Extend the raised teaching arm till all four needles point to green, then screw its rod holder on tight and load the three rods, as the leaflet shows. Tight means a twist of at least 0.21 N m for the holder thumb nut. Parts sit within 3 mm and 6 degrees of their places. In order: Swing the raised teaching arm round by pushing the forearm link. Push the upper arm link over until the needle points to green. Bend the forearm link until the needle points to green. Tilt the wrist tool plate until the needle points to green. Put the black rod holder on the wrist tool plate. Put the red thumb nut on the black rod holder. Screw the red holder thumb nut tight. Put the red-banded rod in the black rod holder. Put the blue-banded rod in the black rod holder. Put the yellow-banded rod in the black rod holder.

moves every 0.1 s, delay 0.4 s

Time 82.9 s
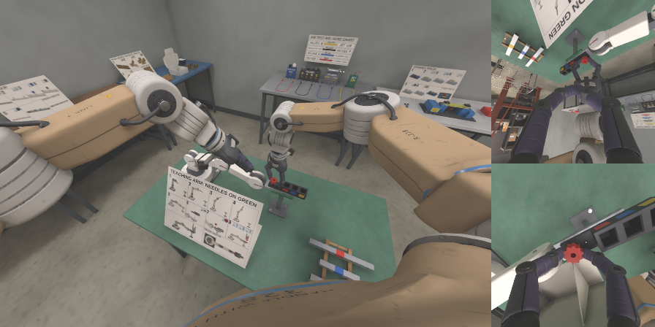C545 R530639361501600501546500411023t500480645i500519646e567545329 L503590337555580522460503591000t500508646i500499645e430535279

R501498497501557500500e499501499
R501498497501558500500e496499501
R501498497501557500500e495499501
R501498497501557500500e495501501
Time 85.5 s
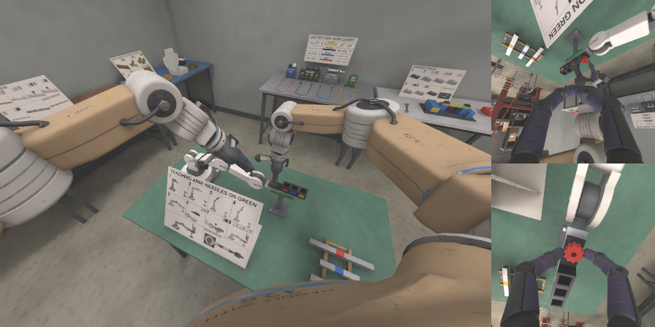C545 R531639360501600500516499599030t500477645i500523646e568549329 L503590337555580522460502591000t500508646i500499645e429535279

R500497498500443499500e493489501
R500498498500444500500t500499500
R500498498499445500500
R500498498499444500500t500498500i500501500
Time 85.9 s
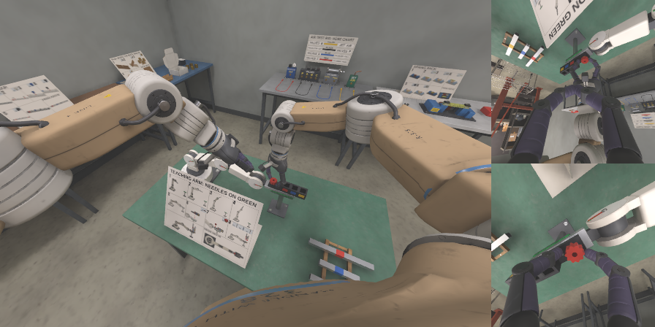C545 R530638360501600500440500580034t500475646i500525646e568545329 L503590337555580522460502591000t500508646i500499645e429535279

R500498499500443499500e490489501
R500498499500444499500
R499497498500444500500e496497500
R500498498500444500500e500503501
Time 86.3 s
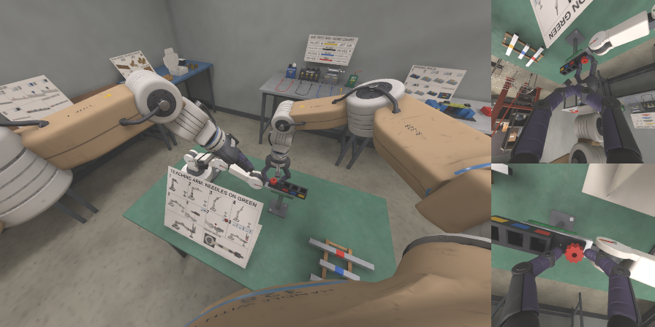C545 R530638360501600500400501508035t500474646i500526646e566540329 L503590337555580522460503591000t500508646i500499645e429535279

R501499498500443499500e498504501
R500498499500444499500
R499498499499444500500e495500501
R498497498499443500500e497503501
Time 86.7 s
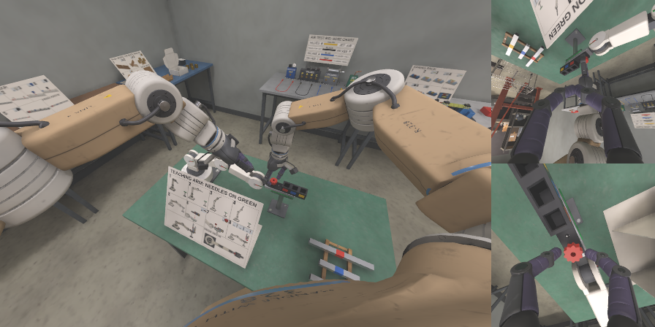C545 R531637360501600501420501440037t500473646i500526646e565537329 L503590337555580522460503591000t500508646i500499645e430535279

R499498498500443499500e497504501
R500498498500444499500e497505501
R499498498500444500500
R499499498500445500500e497501501
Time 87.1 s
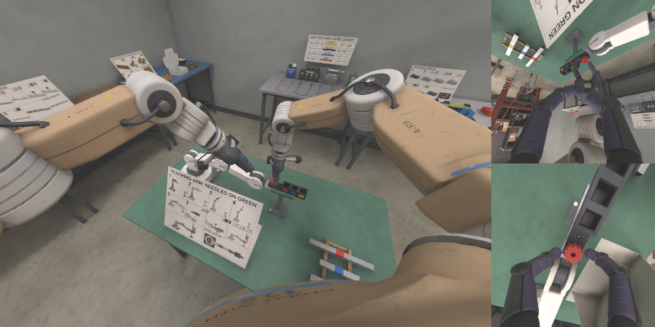C545 R531638361501600500503500400037t500473646i500526646e564536329 L503590337555580522460503591000t500508646i500499645e429535279

R499498498500445499500e496502501
R500498498500445499500e496501500
R499498498499448500500e496502501
R499498497499466500500
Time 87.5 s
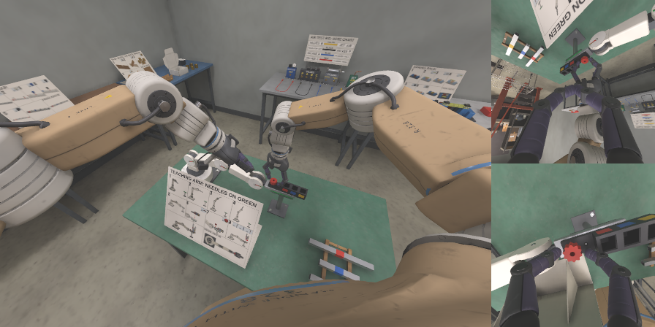C545 R530638361501600501577500436037t500473646i500526646e565537329 L503591337555580522460502591000t500508646i500499645e429535279

R500498497500487500500
R500498498
hold
R499499498t500504500i500495500
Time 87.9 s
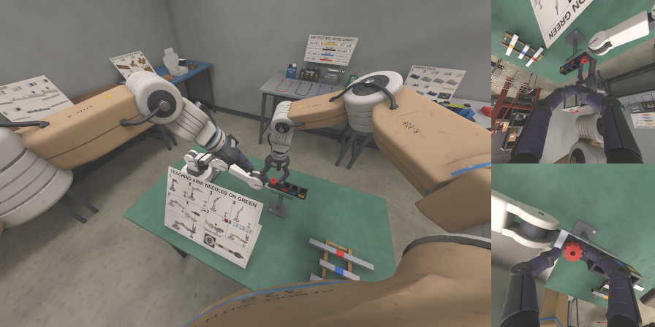C545 R530638360501600500600499507037t500473646i500526646e564537329 L503591337555580522460503591000t500508646i500499645e429535279

R499501499500501500500
R499502499
R500501499t500504500i500495500
R500500498500502500500i500495500
R499499498500507500500t500499500i500499500
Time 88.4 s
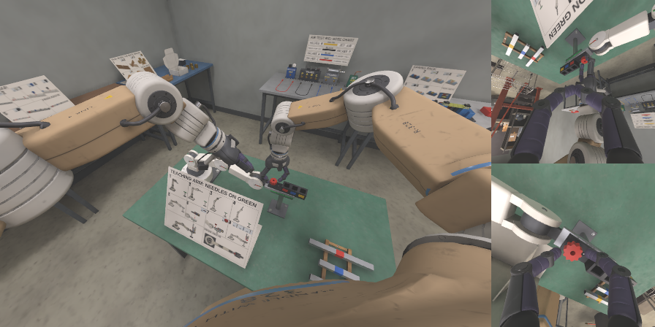C545 R530638360501600501599499512036t500474646i500526646e564537329 L503591337555580522460503591000t500508646i500499645e429535279

R499499498501515500500t500510497i500484494
R499499498501532500500t500521491i500468484
R500498498500547500500t500529486i500458475
R500498498500554500500
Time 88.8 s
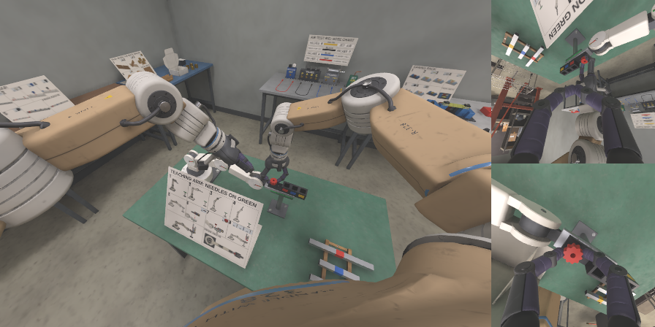C545 R530639361501600500599499511027t500478646i500521647e564538329 L503591337555580522460502591000t500508646i500499645e429535279

R499498498501556500500t500528486i500458476
R499498498501557500500
R500498498501556500500
R500498498501556501500
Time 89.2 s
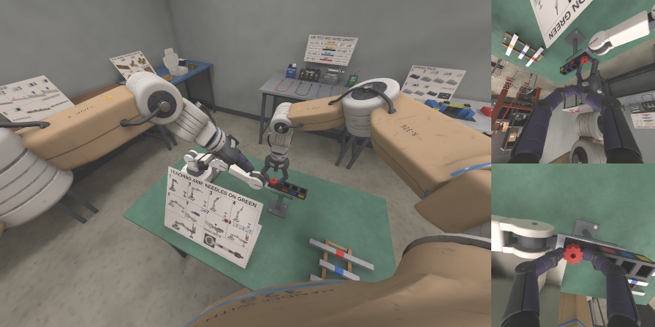C545 R530639361501600500594499467023t500480645i500520646e565541329 L503591337555580522460502592000t500508646i500499645e429535279

R499498498501555501500e499504500
R499498498501556500500
R499498498501556500500e496501500
R500498498501556500500e495498501
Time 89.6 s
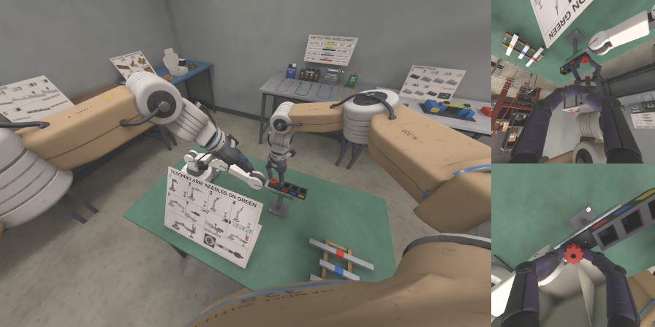C545 R530639361501600500538500408023t500480645i500519646e566545329 L503591337555580522460502591000t500508646i500499645e429535279

R500498498501556500500
R500498498501556501500e498501501
R500498498501556501500e497499501
R500498498500555500500
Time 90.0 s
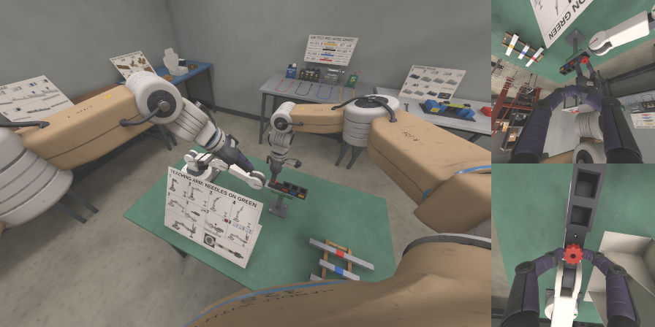C545 R530639361501600501468501405023t500480645i500519646e567547329 L503591337555580522460502591000t500508646i500499645e429535279

R500498498500556500500e495501500
R500498497501556500500
R500498497501555500500e496500501
R500498497500555500500e495498500
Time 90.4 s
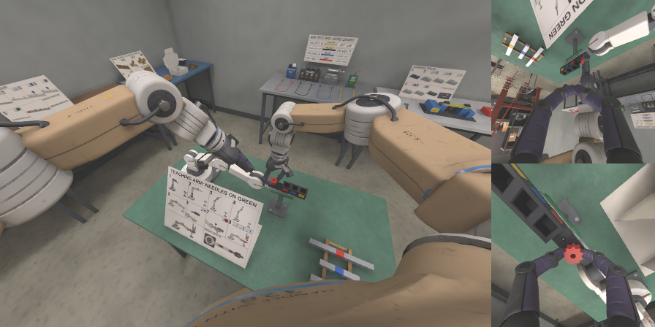C545 R530639361501600501408501461023t500480645i500519646e568546329 L503590337555580522460503591000t500508646i500499645e430535279

R500498497500555500500e495499500
R500498497501556500500e495500501
R500498497501555500500
R500498497500557500500
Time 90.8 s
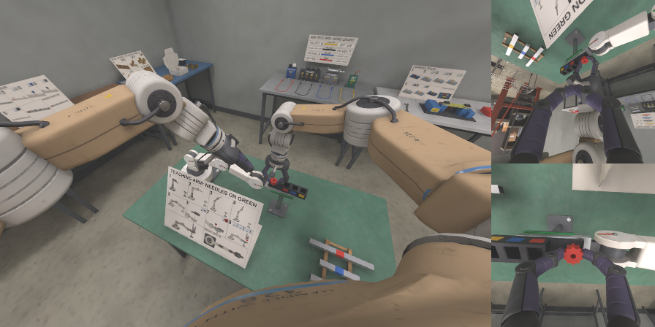C545 R530639360501600501409500542023t500480645i500519646e568547329 L503590337555580522460503591000t500508646i500499645e430535279

R500498497500552500500
R500498496500533500500
R500498496500511500500
hold
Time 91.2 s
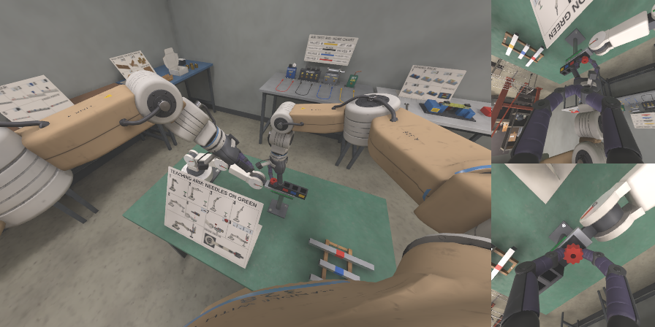C545 R530639360501600501480499598023t500480645i500520646e568547329 L503590337555580522460503591000t500508646i500499645e430535279

hold
Rt500522491i500467484
R500498497500499500500t500508497i500488496
R500498497500497500500t500499500i500501500
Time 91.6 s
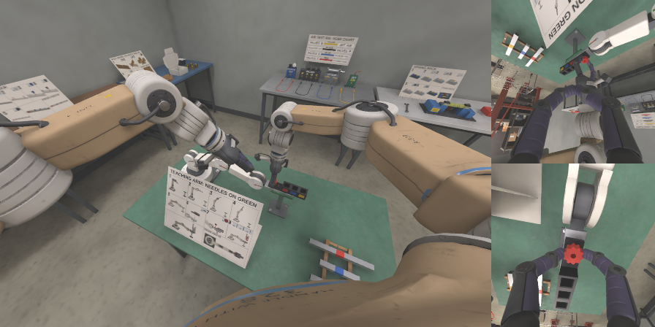C545 R530639360501600501530499596023t500480645i500520646e568550328 L503590336555580522460502591000t500508646i500499645e429535278

R501498496500492500500t500497500i500503500
R501497496500474500500t500496500i500504500e497492502
R500496497499454499500
R499495497499445499500
R499496497500444500500
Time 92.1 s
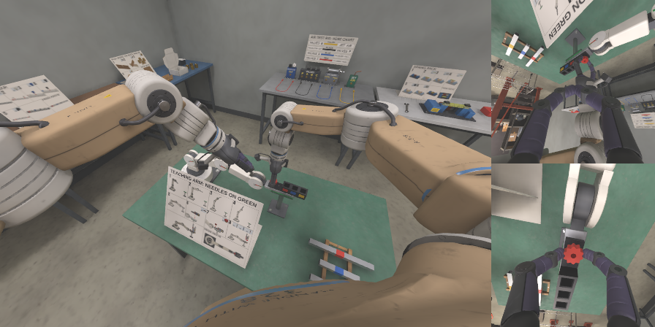C545 R530639360501600501527499596026t500479645i500522646e568550328 L503590337555580522460502591000t500508646i500499645e429535279

R501497497500444500500
R501497497499443500500e495489501
R501498497499443499500
R500498498500444499500
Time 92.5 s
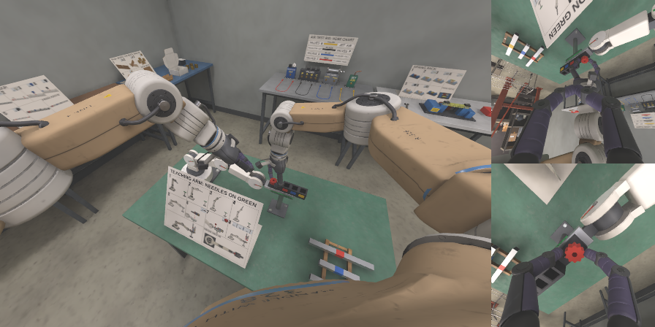C545 R530638360501600501461500592033t500476645i500525646e567546329 L503590337555580522460502591000t500508646i500499645e429535279

R500498498500444500500
R501498498499444500500i500500499
R501498498499443499500t500499501i500501500
R500498499500444499500t500498501
